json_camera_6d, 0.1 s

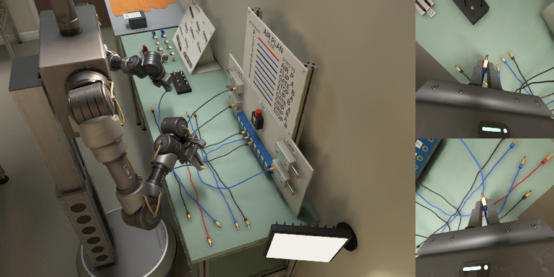R -31 105 1344, 41 69 59, -28 71 -64, 12. L -193 -243 1685, 23 41 88, 81 41 -41, 12. Base. Camera 1177, 0 -70 -71
{"right": {"position": [-0.031, 0.105, 1.344], "rotation": [0.865, -0.099, -0.492, -0.284, 0.712, -0.642], "gripper": 0.012}, "left": {"position": [-0.193, -0.243, 1.685], "rotation": [0.533, -0.812, 0.239, 0.814, 0.415, -0.406], "gripper": 0.012}, "base": [0.000, 0.000, 0.000]}

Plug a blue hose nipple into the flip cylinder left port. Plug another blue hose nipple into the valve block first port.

{"right": {"position": [-0.029, 0.054, 1.400], "rotation": [0.897, -0.186, -0.402, -0.148, 0.729, -0.668], "gripper": 0.000}, "left": {"position": [-0.160, -0.228, 1.672], "rotation": [0.630, -0.755, 0.183, 0.727, 0.489, -0.482], "gripper": 0.000}, "base": [0.000, 0.000, 0.000]}
